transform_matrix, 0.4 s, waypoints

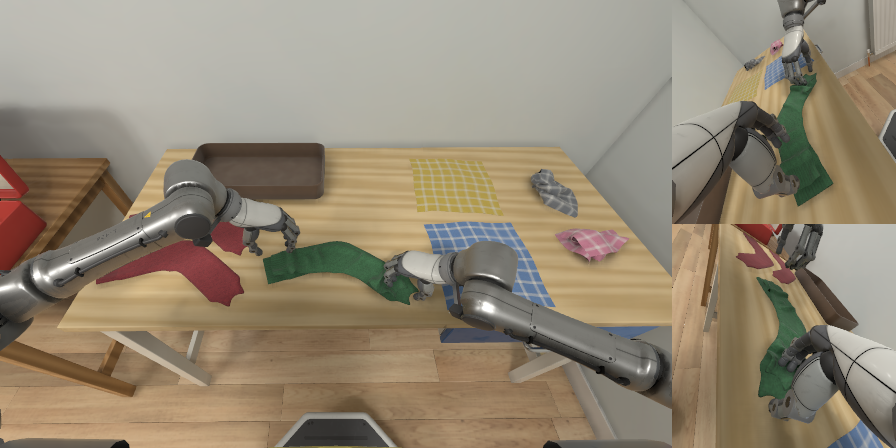R 450 -164 841, 3 4 -100, 61 79 5, 51, tips 13 17 133, 25 84 135, 6 85 135, -11 85 132. L 507 144 927, 0 1 -100, -29 96 1, 52, tips 13 -17 134, 25 -85 136, 7 -85 135, -12 -85 131. Base. Head 0 50. Camera 131 0 1467, 64 0 -77, 0 -100 0
right matrix: -0.793 0.608 0.034 0.450 0.609 0.792 0.038 -0.164 -0.004 0.051 -0.999 0.841; gripper: 0.051; thumb: 0.013 0.017 0.133; index: 0.025 0.084 0.135; middle: 0.006 0.085 0.135; ring: -0.011 0.085 0.132
left matrix: -0.958 -0.288 -0.003 0.507 -0.288 0.958 0.007 0.144 0.001 0.007 -1.000 0.927; gripper: 0.052; thumb: 0.013 -0.017 0.134; index: 0.025 -0.085 0.136; middle: 0.007 -0.085 0.135; ring: -0.012 -0.085 0.131
base: 0.000 0.000 0.000
head: 0.002 0.874

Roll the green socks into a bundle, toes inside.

right matrix: -0.793 0.609 0.027 0.450 0.610 0.792 0.033 -0.164 -0.001 0.043 -0.999 0.835; thumb: 0.014 0.018 0.133; index: 0.025 0.085 0.135; middle: 0.006 0.084 0.135
left matrix: -0.958 -0.288 0.000 0.508 -0.288 0.958 0.007 0.145 -0.002 0.007 -1.000 0.926; thumb: 0.013 -0.016 0.134; index: 0.025 -0.084 0.135; middle: 0.006 -0.085 0.135; ring: -0.012 -0.085 0.132
